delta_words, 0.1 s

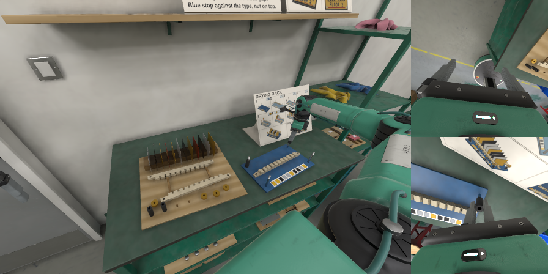R 473 542 680, -1 100 1, 53 0 85, 17. L -508 363 186, 0 100 0, 85 0 53, 110. Base. Head -32 38. Camera 627, 0 62 78, 100 0 0

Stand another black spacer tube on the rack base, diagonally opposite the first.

R down 27 close 9 L away 1 tipaway 0 B500500500
